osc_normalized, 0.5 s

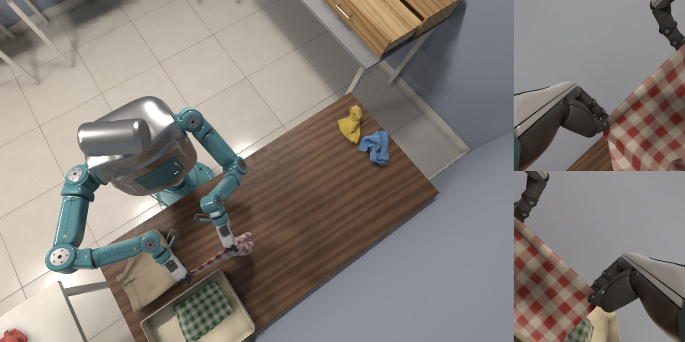R 599 -98 289, 44 4 -90, 89 9 44, 0, tips 15 33 124, 21 46 124, 8 47 125. L 598 104 288, 43 -4 -90, -90 8 -43, 0, tips 15 -37 125, 22 -48 125, 4 -48 124. Base. Camera 678 170 1487, -24 16 -96, 55 84 0

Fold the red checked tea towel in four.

[0.000, 0.000, 0.000, 0.000, 0.000, 0.000, 1.00, 0.000, 0.000, 0.000, 0.000, 0.000, 0.000, 0.000, 0.000, 0.000, 0.000, 0.000, 0.000, 0.000, 0.000, 0.000, 1.00, 0.000, 0.000, 0.000, 0.000, 0.000, 0.000, 0.000, 0.000, 0.000, 0.166, -0.800, 0.000]
